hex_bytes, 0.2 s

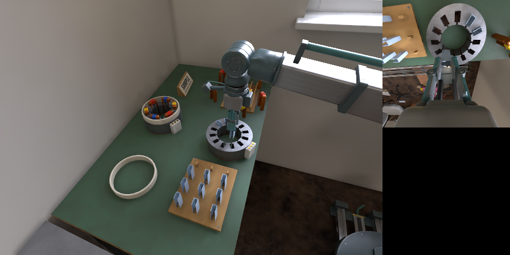R 96 482 490, 0 100 -1, 43 1 90, 20. Base. Camera 620, -6 70 71, 100 9 0

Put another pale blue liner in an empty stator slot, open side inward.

870A1A807800802825D93800800800
